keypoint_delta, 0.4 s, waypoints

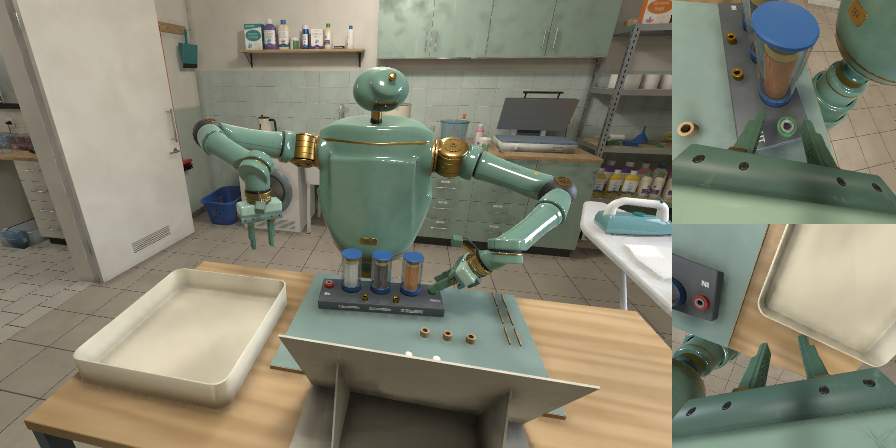R -204 432 865, -1 100 -2, -89 -1 -45, 39. L 281 539 825, -62 69 37, 52 1 86, 49. Base. Camera 1479, 0 40 92, 100 0 0

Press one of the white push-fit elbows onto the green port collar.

R500500500 L437457414558556451575557442 B500500500
